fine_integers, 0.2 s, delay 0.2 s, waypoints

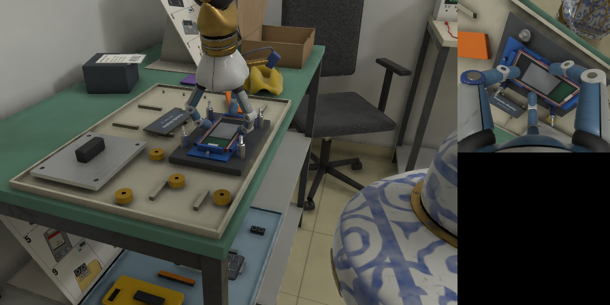R 385 -273 903, -5 -19 -98, 25 95 -20, 55, tips 0 -33 139, 34 16 140, -33 16 140. Base. Camera 326 355 1208, 8 -86 -51, -100 -9 -1
38503,-27303,90341,-3998,-30707,3030,5540,0,-3310,13897,3357,1573,13985,-3337,1584,13986,0,0,0

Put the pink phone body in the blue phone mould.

38536,-27225,90446,-4017,-30727,3194,6869,0,-4110,14397,3657,2073,14385,-3637,2084,14386,17,6,1
